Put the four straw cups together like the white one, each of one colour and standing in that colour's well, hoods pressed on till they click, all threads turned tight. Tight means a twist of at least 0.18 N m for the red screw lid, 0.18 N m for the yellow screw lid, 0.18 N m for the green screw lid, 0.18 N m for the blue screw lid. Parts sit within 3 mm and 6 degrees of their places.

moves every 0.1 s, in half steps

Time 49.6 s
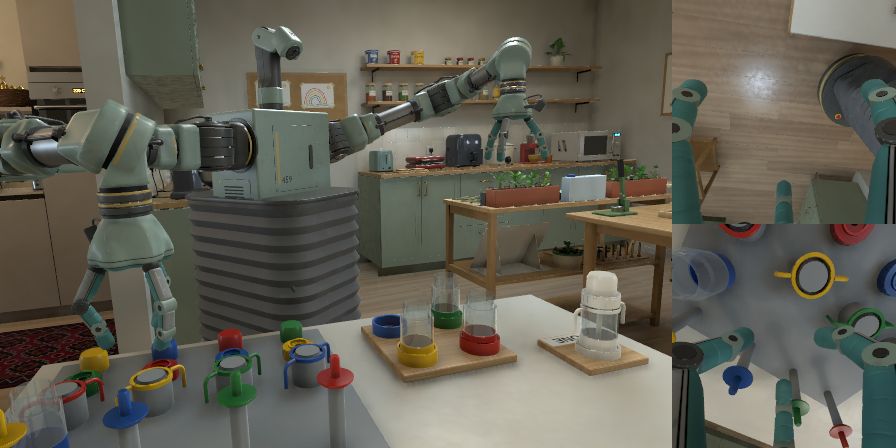C510 R434555381501600500592499540064t500460647i534520646m465520647e377496423 L610509536500600500440500420142t500582647i571459647m429459647e580467598

R379508452498520501500
R391510457498518501500e472504523 Le501502495
R407510464498514501500
R431510473
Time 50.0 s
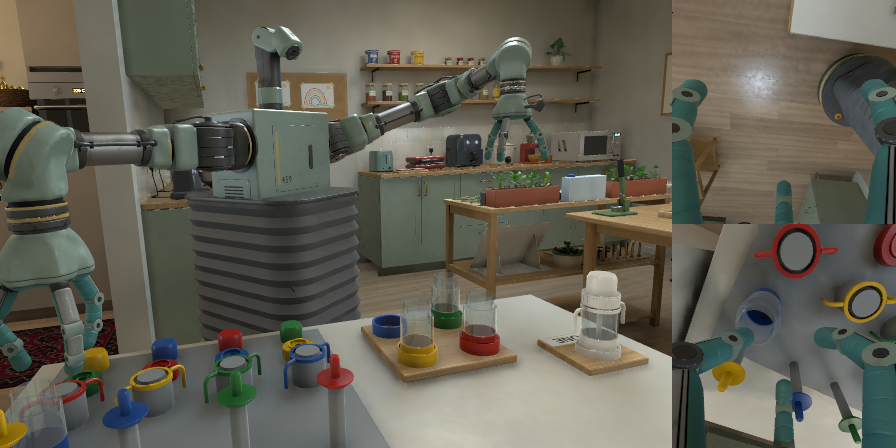C510 R414557373501600500596499529064t500460647i534520646m465520647e370496429 L610509536500600500440500420142t500582647i571459647m429459647e581467598

R450508483
R472504491
hold
R498496501
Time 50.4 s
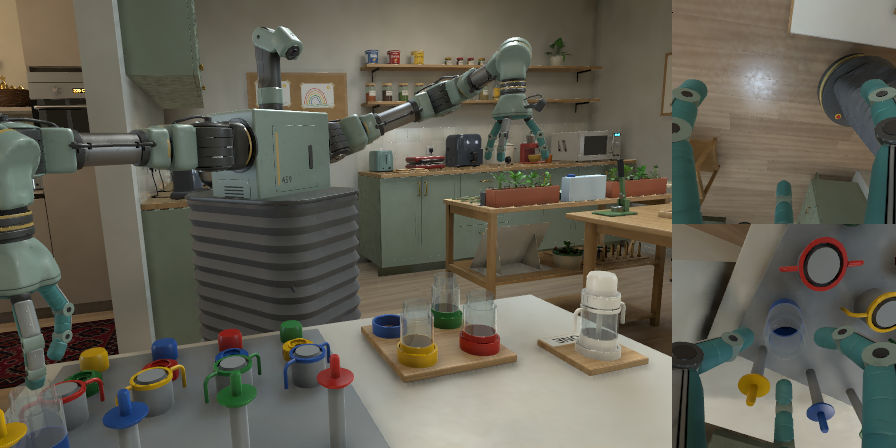C510 R407558370500600500596500528064t500460647i534520646m465520647e369496430 L610509536500600500440500420142t500582647i571459647m429459647e581467598

R501496502500502500500
hold
hold
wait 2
R500496504
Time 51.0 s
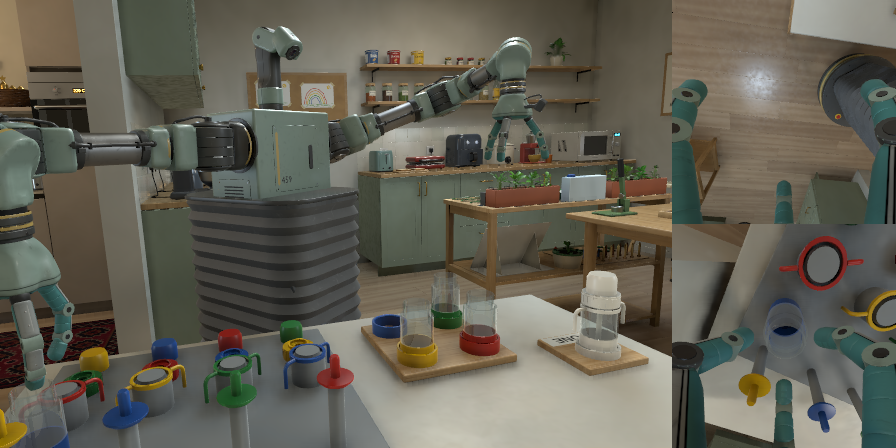C510 R407558370500600500596500527064t500460647i534520646m465520647e369496429 L610509536500600500440500420142t500582647i571459647m429459647e581467598

R503494505
hold
hold
hold
R499514503
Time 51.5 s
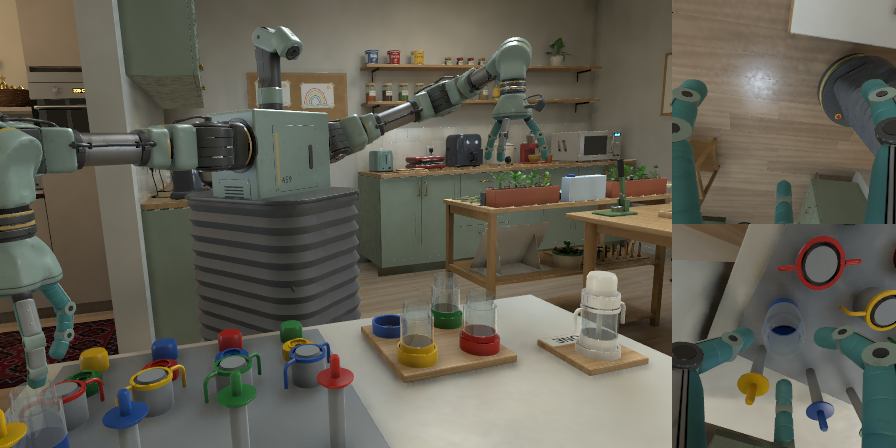C510 R408558370500600500596500527064t500460647i534520646m465520647e369496429 L610509536500600500440500420142t500582647i571459647m429459647e581467598

R500532504
R499550505
R499556503
R499554503
